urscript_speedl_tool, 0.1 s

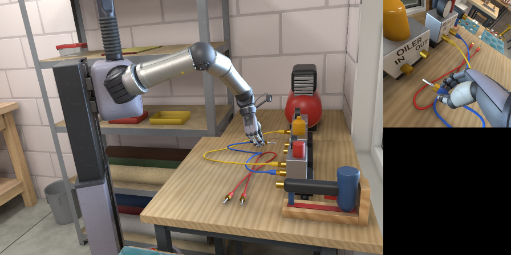R 225 486 1169, 41 89 20, -32 35 -88, 10, tips 12 28 104, 20 51 105, 5 51 104, -8 36 47. Base. Camera 558, -3 33 95, 100 10 0

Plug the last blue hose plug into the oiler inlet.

speedl(in_tool([0.011, -0.003, 0.008, 0.00, 0.00, 0.00]), a=5)
rq_move(255)
set_thumb([0.000, 0.000, 0.000])
set_index([0.000, 0.000, 0.000])
set_middle([0.000, 0.000, 0.000])
set_ring([0.000, 0.000, 0.000])
set_base([0.000, 0.000, 0.00])
